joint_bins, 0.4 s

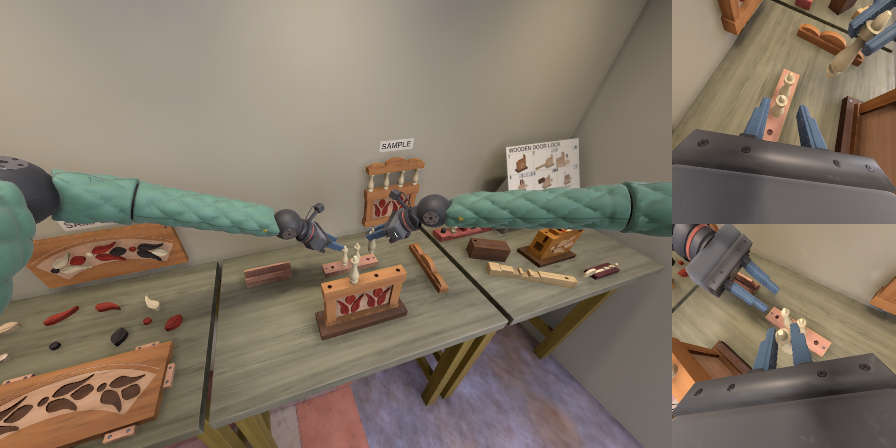R joints 100 63 -116 119 -93 23 -2, 745 -206 198, 42 64 -65, 84 -55 1, 19. L joints 96 29 -118 104 -101 14 12, 782 -95 139, 25 -72 -64, -94 -34 1, 38. Torso joints 711. Camera 152 -14 686, 80 -10 -59, -13 -99 0

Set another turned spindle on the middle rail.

143 145 134 158 153 147 103 0 124 126 128 124 126 126 128 88 128
